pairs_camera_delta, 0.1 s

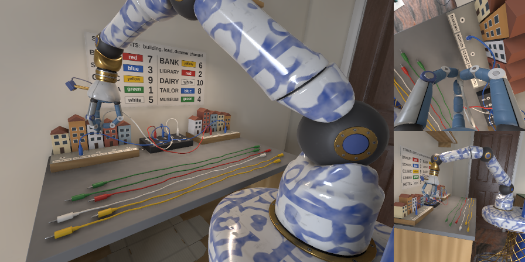R -309 -12 582, -23 94 25, 26 -18 95, 8, tips 0 -11 143, 11 3 131, -12 4 131. Base. Camera 279, 4 -97 -25

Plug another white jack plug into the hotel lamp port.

position x=+15 y=-9 z=+33 rotation rx=+6.6 ry=-14.3 rz=-5.7 grip=-8 thumb thumb_x=+0 thumb_y=+5 thumb_z=-2 index index_x=-16 index_y=-5 index_z=-12 middle middle_x=+16 middle_y=-5 middle_z=-12 | base forward=+0 left=+0 turn_left=+0.0
